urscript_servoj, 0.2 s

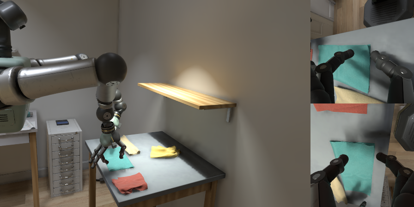R joints 109 26 -122 120 -58 -9 -3, 478 -94 65, 21 7 -98, -98 -5 -21, 52, tips 0 -36 145, 23 102 129, 0 34 147, -23 102 129. L joints 107 26 -148 83 -25 63 60, 486 156 57, -52 -47 -71, 1 83 -56, 30, tips 0 25 145, 23 -102 129, 0 -23 146, -23 -97 134. Torso joints 701. Base. Camera 227 -1034 560, 42 88 -22, 91 -41 7
servoj([1.8959, 0.4458, -2.1297, 2.0917, -1.0038, -0.1538, -0.0545]) # right
rq_move(150) # right
set_thumb([0.000, -0.036, 0.145]) # right
set_index([0.023, 0.102, 0.129]) # right
set_middle([0.000, 0.034, 0.147]) # right
set_ring([-0.023, 0.102, 0.129]) # right
servoj([1.8632, 0.4590, -2.5790, 1.4499, -0.4296, 1.0996, 1.0439]) # left
rq_move(194) # left
set_thumb([0.000, 0.025, 0.145]) # left
set_index([0.023, -0.102, 0.129]) # left
set_middle([0.000, -0.023, 0.146]) # left
set_ring([-0.023, -0.097, 0.134]) # left
set_torso([0.701])
set_base([0.000, 0.000, 0.0000])

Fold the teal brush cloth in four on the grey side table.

servoj([1.9235, 0.4462, -2.1042, 2.0975, -1.0380, -0.1082, 0.0668]) # right
rq_move(151) # right
set_thumb([0.000, -0.035, 0.145]) # right
set_index([0.023, 0.103, 0.129]) # right
servoj([1.8985, 0.4894, -2.5812, 1.4601, -0.4886, 1.1163, 0.9820]) # left
set_middle([0.000, -0.023, 0.147]) # left
set_ring([-0.023, -0.102, 0.130]) # left
set_base([0.000, 0.000, 0.0004])
